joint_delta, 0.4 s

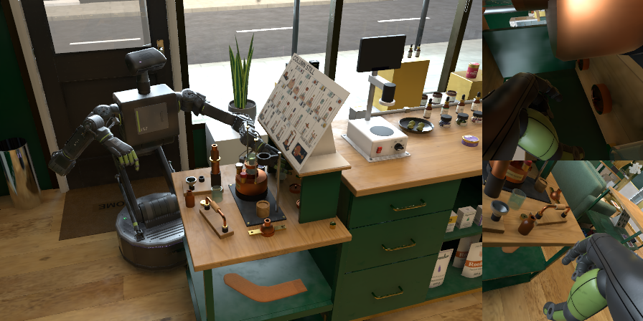R joints 58 50 -21 115 76 -91 11, 472 -223 183, 14 10 -99, 80 57 17, 40, tips 15 9 124, 15 85 125, 6 43 74, -10 40 66, -22 40 60. L joints 60 45 -50 83 11 -64 -2, 675 423 89, 33 76 -56, -94 32 -12, 50, tips 15 -2 124, 15 -91 126, 7 -44 74, -10 -40 66, -22 -40 59. Torso joints 200. Base. Camera 1999 -529 1074, -76 41 -50, 48 88 -1

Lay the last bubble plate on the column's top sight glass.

R500500500500500500500501t500499500i500500500m500500500r500500500l500500500 L522462483361555611411501t500500500i500500500m500500500r500500500l501500500 B500500500
